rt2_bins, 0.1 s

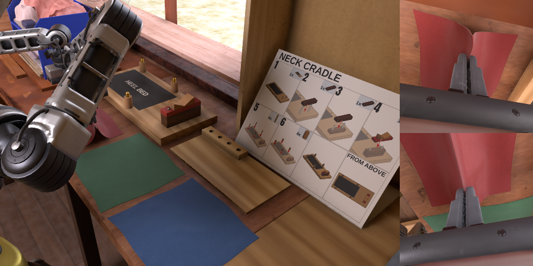R 404 47 951, 0 0 -100, 92 -40 0, 2. L 470 197 950, 0 0 -100, 92 -40 0, 2. Base. Camera -228 -685 1517, 72 41 -56, 50 -87 1

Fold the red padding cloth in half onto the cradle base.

0 128 128 133 127 129 128 255 128 128 133 128 128 128 244 128 128 128
